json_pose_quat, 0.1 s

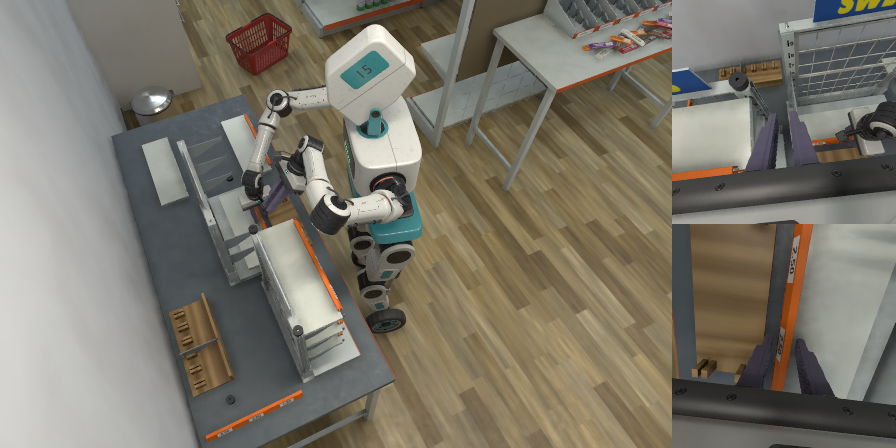R 493 -78 57, 1 0 -100, 96 28 0, 35. L 430 125 420, 60 17 -78, 27 -96 0, 18. Base. Camera 349 1055 1709, -8 -54 -84, -99 16 -1
{"right": {"position": [0.493, -0.078, 0.057], "rotation": [0.002, 0.600, 0.800, 0.002], "gripper": 0.035}, "left": {"position": [0.430, 0.125, 0.420], "rotation": [0.047, -0.936, -0.129, -0.325], "gripper": 0.018}, "base": [0.000, 0.000, 0.000]}

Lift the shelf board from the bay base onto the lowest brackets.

{"right": {"gripper": 0.000}, "left": {"position": [0.430, 0.125, 0.419]}}
